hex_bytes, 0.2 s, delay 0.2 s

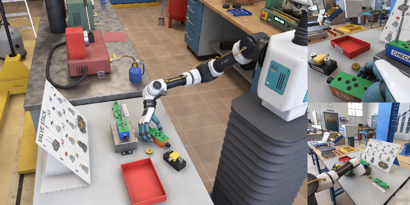R 26 880 975, 44 77 -47, -64 -10 -76, 67, tips 15 6 124, 21 88 126, 4 88 125, -12 89 122, -27 90 109. Base. Camera 1725, 1 58 82, 100 -2 0

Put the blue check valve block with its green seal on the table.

7E57FE6728027FD80E4D58008008008008008008008008007FE80D7FE800800800800800800
